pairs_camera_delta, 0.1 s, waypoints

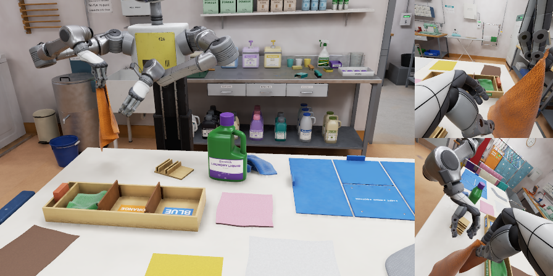R -455 -230 1466, 3 92 40, 88 16 -44, 0, tips 17 42 135, 18 57 136, 6 53 135, -11 51 131. L -371 -128 1511, -61 76 24, -12 -39 91, 41, tips 14 -22 134, 25 -79 136, 6 -79 135, -11 -80 131. Base. Camera 746, -4 -92 -40

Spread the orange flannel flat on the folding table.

R: position x=+0 y=-1 z=+0 rotation rx=+0.0 ry=+0.2 rz=+0.0 grip=+1 thumb thumb_x=+3 thumb_y=+26 thumb_z=-11 index index_x=+3 index_y=-17 index_z=-6 middle middle_x=+0 middle_y=-5 middle_z=-3 ring ring_x=+0 ring_y=+0 ring_z=+0 | L: position x=+0 y=-1 z=+0 grip=+1 thumb thumb_x=+0 thumb_y=+0 thumb_z=+0 index index_x=+0 index_y=+0 index_z=+0 middle middle_x=+0 middle_y=+0 middle_z=+0 ring ring_x=+0 ring_y=+0 ring_z=+0 | base forward=+0 left=+0 turn_left=+0.0
